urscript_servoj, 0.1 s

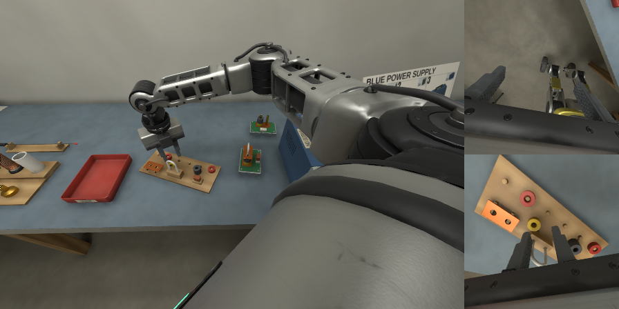R joints 84 33 -97 86 -95 80 66, 492 -151 70, 0 0 -100, -21 -98 0, 33. L joints -9 123 28 121 126 -86 41, 324 291 314, 0 0 -100, 0 -100 0, 110. Torso joints 470. Base. Head -43 49. Camera 97 -53 480, 48 -45 -75, -69 -73 0
servoj([1.4603, 0.5716, -1.6864, 1.4964, -1.6514, 1.3932, 1.1444]) # right
rq_move(179) # right
servoj([-0.1545, 2.1549, 0.4826, 2.1087, 2.2077, -1.5026, 0.7074]) # left
rq_move(0) # left
set_torso([0.470])
set_base([0.000, 0.000, 0.0000])
set_head([-0.7569, 0.8539])

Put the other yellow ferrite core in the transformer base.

servoj([1.4403, 0.5367, -1.6891, 1.4665, -1.6660, 1.3714, 1.1608]) # right
set_base([0.000, 0.000, 0.0003])
